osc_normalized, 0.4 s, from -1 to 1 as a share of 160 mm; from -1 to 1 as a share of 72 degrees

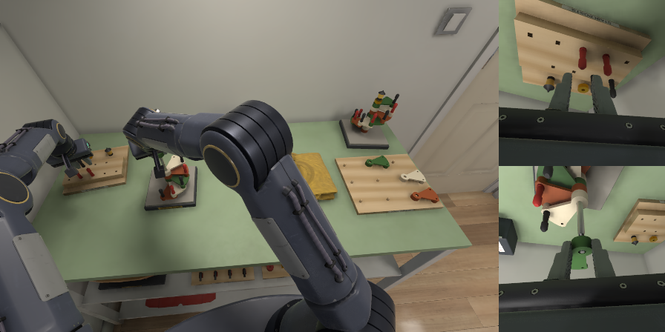R 613 110 199, 53 9 -84, -18 98 0, 25. L 728 384 105, 40 9 -91, -21 98 0, 25. Base. Head -15 49. Camera 49 -19 729, 63 -17 -76, -27 -96 0

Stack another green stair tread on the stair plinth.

[0.000, 0.004, -0.234, 0.000, 0.000, 0.000, 0.69, 0.000, 0.000, 0.000, 0.000, 0.000, 0.000, 0.54, 0.000, 0.000, 0.000, 0.000, 0.000]
